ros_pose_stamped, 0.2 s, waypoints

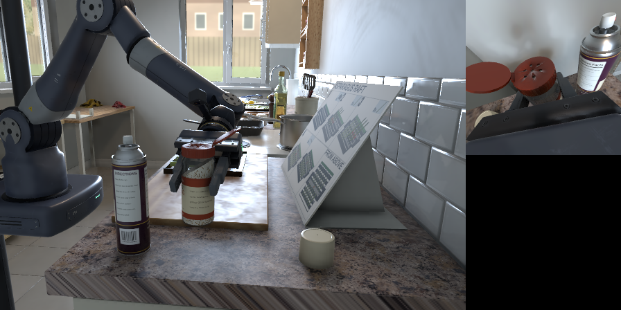R 546 -308 114, -10 -91 -40, -99 10 1, 53. Base. Camera 653 -812 285, -9 97 -23, 100 10 1
pose: {position: {x: 0.5457, y: -0.3078, z: 0.1137}, orientation: {x: 0.563, y: -0.618, z: 0.365, w: 0.410}}
gripper: {position: 0.0526}
base: {forward: 0.0000, left: 0.0000, turn_left: 0.000}

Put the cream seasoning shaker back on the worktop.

pose: {position: {x: 0.5430, y: -0.3446, z: 0.0859}, orientation: {x: 0.562, y: -0.619, z: 0.366, w: 0.409}}
gripper: {position: 0.0461}
base: {forward: -0.0002, left: 0.0000, turn_left: 0.001}
